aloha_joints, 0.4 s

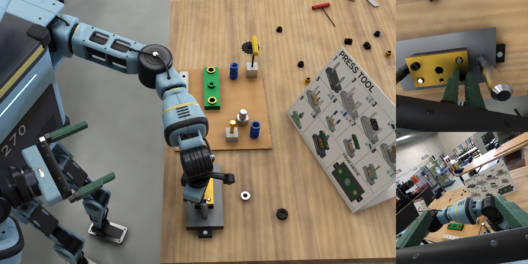R joints 62 31 -15 137 -114 68 37, 410 -86 455, 56 83 -9, 77 -55 -33, 110. L joints 92 10 -93 61 84 -82 -126, 563 65 65, 1 1 -100, 4 -100 0, 12. Torso joints 501. Base. Camera 771 -382 1102, -24 52 -82, 93 38 -3
[1.613, 0.177, -1.620, 1.059, 1.458, -1.423, -2.205, 0.11, 1.075, 0.537, -0.270, 2.385, -1.994, 1.194, 0.640, 1.00, 0.501, 0.000, 0.000, 0.000]

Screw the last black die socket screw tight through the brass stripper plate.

[1.612, 0.173, -1.618, 1.054, 1.457, -1.424, -2.389, 0.00, 1.073, 0.538, -0.269, 2.385, -1.992, 1.193, 0.638, 1.00, 0.501, 0.000, 0.000, 0.000]
